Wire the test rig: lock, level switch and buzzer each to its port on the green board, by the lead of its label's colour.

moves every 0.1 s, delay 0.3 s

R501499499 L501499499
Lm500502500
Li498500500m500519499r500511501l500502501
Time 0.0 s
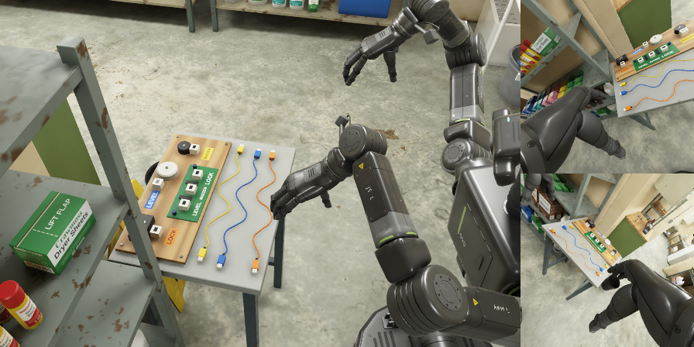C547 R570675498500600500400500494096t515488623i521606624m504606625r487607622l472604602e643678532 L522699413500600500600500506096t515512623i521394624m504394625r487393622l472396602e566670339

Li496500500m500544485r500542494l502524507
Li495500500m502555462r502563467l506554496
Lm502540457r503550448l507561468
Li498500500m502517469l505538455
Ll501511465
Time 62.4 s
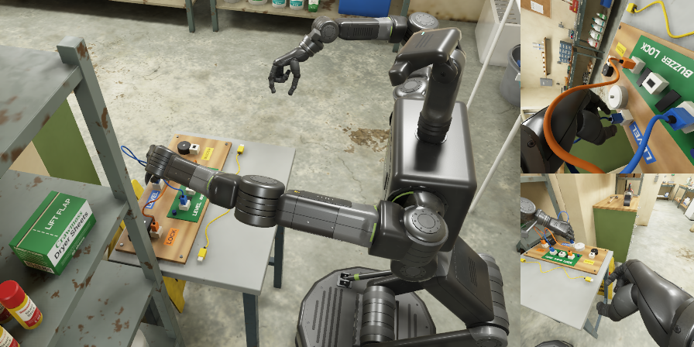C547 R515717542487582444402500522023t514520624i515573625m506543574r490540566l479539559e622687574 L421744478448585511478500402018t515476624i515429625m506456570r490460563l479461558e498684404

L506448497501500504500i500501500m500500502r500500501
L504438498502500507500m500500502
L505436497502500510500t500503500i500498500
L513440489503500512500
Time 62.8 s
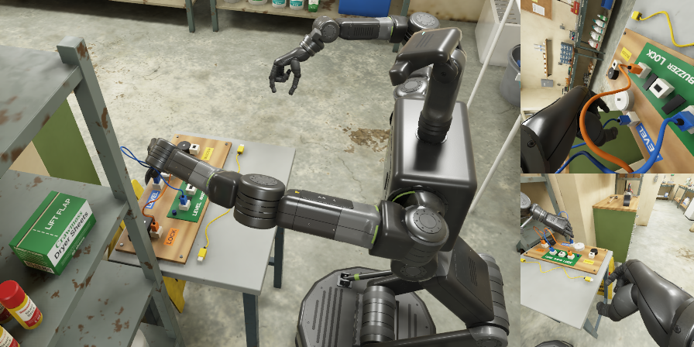C547 R515717542487582444402500522023t514520624i515573625m506543574r490540566l479539559e622687574 L423732478447584512478500403019t515477624i515429626m506457572r490460565l478461559e499674398

L525448480503500514500e517453457
L537468472503500514500e523453453
L545487469503500513500m500500501
R499499496 L542499470503501510500
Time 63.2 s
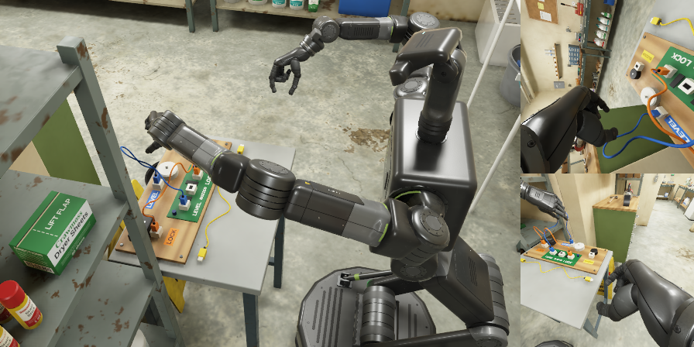C547 R515717542487582444402500522023t514520624i515573625m506543574r490540566l479539559e622687574 L428704474432572515478500402023t515480624i515427626m506457574r490460566l479461559e504655386

R497500493 L533502475502501507500
R496501490 L524503479501500505500
R495501490 L521503480501500505500e519483490
R494501487 L522503478502499504500e514491481
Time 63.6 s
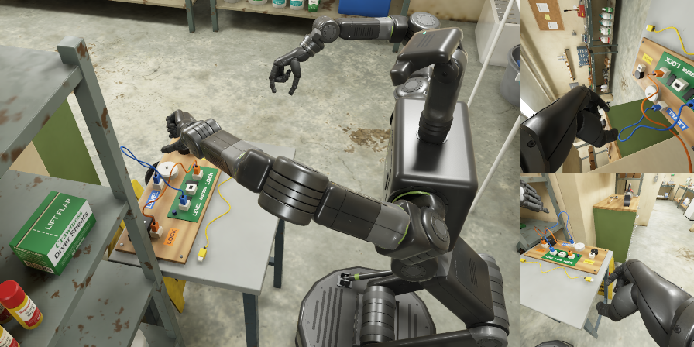C547 R515717541487582444402500522023t514520624i515573625m506543574r490540566l479539559e622687574 L444700463422560518478500403023t515480624i515427626m506457574r490460566l479461559e516639373

R487502473 L523504469506493497500e512499467
R480504458 L523504460510488489500e513505456
R476507449 L519506458513485482500e512511455
R474506447 L513505463514483479500e511512461
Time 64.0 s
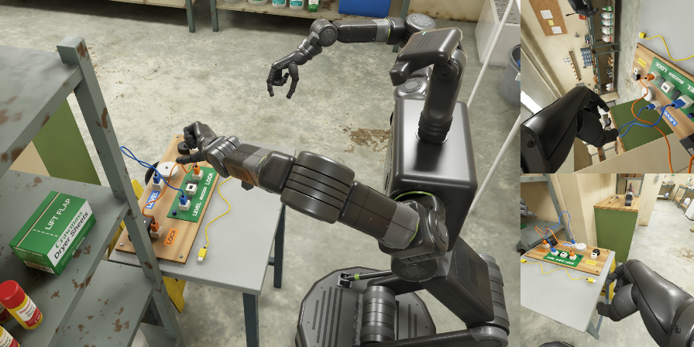C547 R512718537487582444402500522023t514520624i515573625m506543574r490540566l479539559e617689575 L452701455419555518479502402023t515480624i515427626m506457574r490460566l479461559e523634364

R474506448500501500500 L508504469513483477500e510512468
R475506450e444516494 L506503473512484477500e510512473
R475506450 L506503474513484477500e510513474
R474506447 L506504472514483476500e510515473
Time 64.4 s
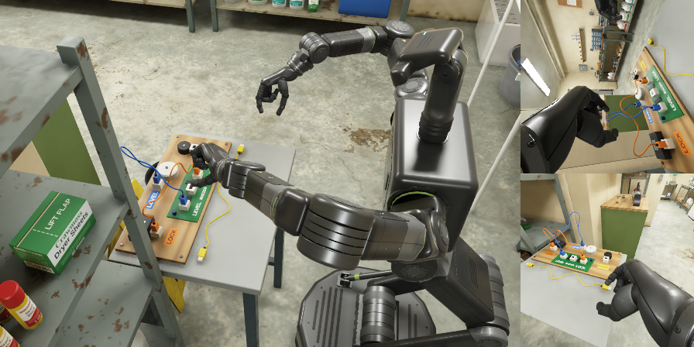C547 R501721513487582444402500522023t514520624i515573625m506543574r490540566l479539559e596698576 L460704437434574513509524403023t515480624i515427626m506457574r490460566l479461559e528639346

R473508443 L506504470515482475500e511519471
R472507441 L507505470515482474500e510529468
R472507440 L507505470515481474500e509539465
R472507441 L507505470515481474500e509545466
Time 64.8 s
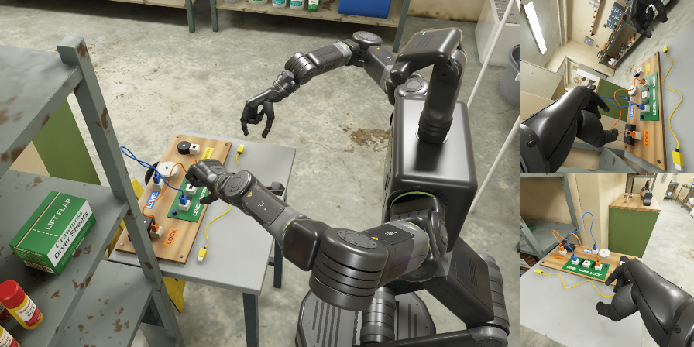C547 R489724491487582444403500522023t514520624i515573625m506543574r490540566l479539559e571704570 L464707426459590516542534416023t515480624i515427626m506457574r490460566l479461559e532646334

R472507442 L507505469515481475500e512545469
R473507442 L508507467515480475500e515544473
R473508442 L509507465515480475500e519544475
R473511443 L511508462515480475500e524543477
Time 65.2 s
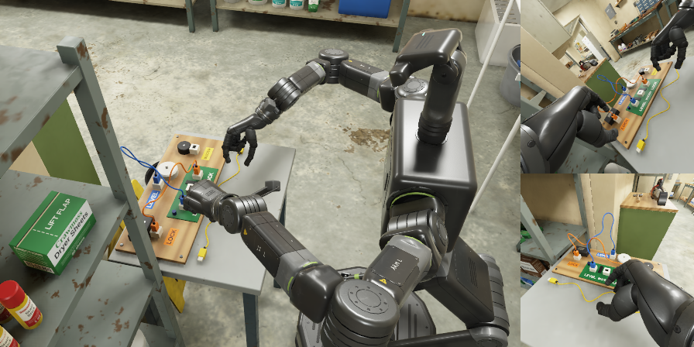C547 R479727469488582444403500522023t514520624i515573625m506543574r490540566l479539559e547709553 L467709415485595528571530436023t515480624i515427626m506457574r490460566l479461559e537664320

R475517446500501500500 L512509458513481477500
R480527453 L515510452510485483500
R486533464 L516509452507490489500
R493532478 L514508461
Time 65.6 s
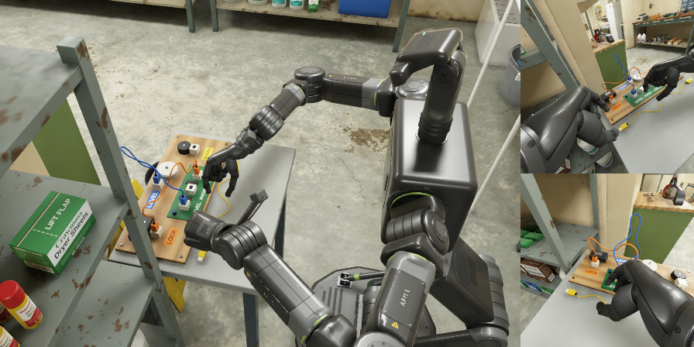C547 R467732444487582444403500522023t514520624i515573625m506543574r490540566l479539559e531712532 L471713400507588548593511465023t515480624i515427626m506457574r490460566l479461559e547682311

R497523490500500501500 L510505475500499498500
R499512498 L505501489
hold
hold
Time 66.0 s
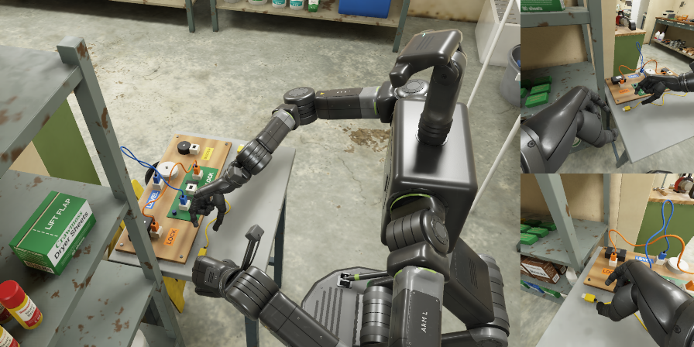C547 R461745429487582444403500523023t514520624i515573625m506543574r490540566l479539559e529718521 L478717381512582556598500478023t515480624i515427626m506457574r490460566l479461559e560694306

hold
hold
hold
R502499502e499496501 L501499503
